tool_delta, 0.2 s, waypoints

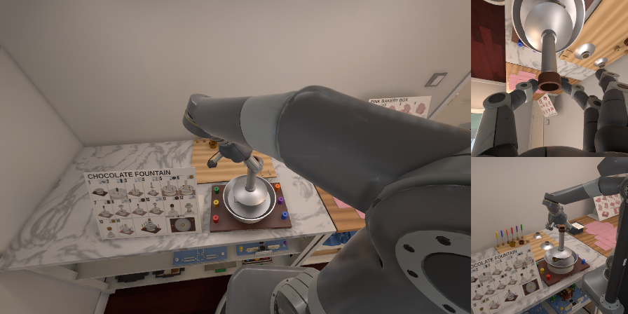R 58 451 430, 46 84 30, -48 -5 88, 40, tips 0 -33 176, 30 94 176, 0 31 178, -30 94 176. Base. Camera 782, 0 71 70, 100 0 0

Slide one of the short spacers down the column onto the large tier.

R502500504500500500485t500512497i500500500m500481494r500500500
